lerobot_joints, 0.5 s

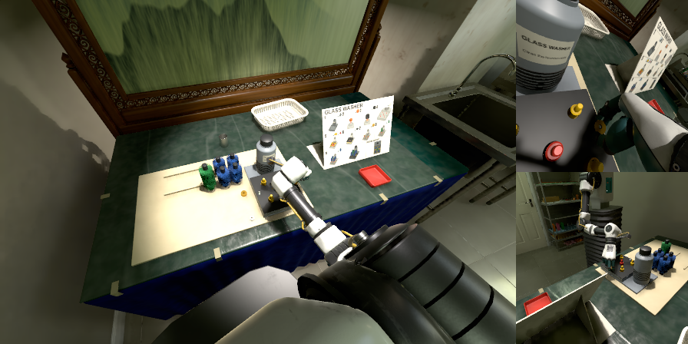R joints 3 23 92 -10 -78 65, 420 -460 68, 0 0 -100, 47 -88 0, 18, tips 16 30 124, 24 63 125, 5 63 125, -10 40 61, -21 40 55. Torso joints 396. Base. Head -32 49. Camera 63 -45 745, 55 -34 -76, -52 -85 0
{"j1.pos": 3.1, "j2.pos": 23.3, "j3.pos": 92.0, "j4.pos": -10.2, "j5.pos": -77.5, "j6.pos": 65.2, "grip.pos": 19, "thumb_x.pos": 16.1, "thumb_y.pos": 29.8, "thumb_z.pos": 123.8, "index_x.pos": 23.9, "index_y.pos": 62.8, "index_z.pos": 125.3, "middle_x.pos": 5.2, "middle_y.pos": 62.6, "middle_z.pos": 124.9, "ring_x.pos": -10.1, "ring_y.pos": 40.2, "ring_z.pos": 60.5, "little_x.pos": -21.4, "little_y.pos": 40.0, "little_z.pos": 54.6, "t1.pos": 396.0, "forward.pos": 0.0, "left.pos": 0.0, "turn_left.pos": 0.0, "pan.pos": -31.5, "tilt.pos": 48.8}

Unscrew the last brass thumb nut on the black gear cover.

{"j1.pos": -2.9, "j2.pos": 30.1, "j3.pos": 96.7, "j4.pos": 2.5, "j5.pos": -66.4, "j6.pos": 49.4, "grip.pos": 3, "thumb_x.pos": 17.1, "thumb_y.pos": 54.9, "thumb_z.pos": 113.8, "index_x.pos": 21.4, "index_y.pos": 49.2, "index_z.pos": 120.8, "middle_x.pos": 5.2, "middle_y.pos": 49.7, "middle_z.pos": 119.4, "ring_x.pos": -9.8, "ring_y.pos": 41.7, "ring_z.pos": 56.9, "little_x.pos": -21.1, "little_y.pos": 41.8, "little_z.pos": 50.9, "t1.pos": 395.9, "forward.pos": 0.2, "left.pos": 0.1, "turn_left.pos": 0.0, "pan.pos": -31.4, "tilt.pos": 48.7}
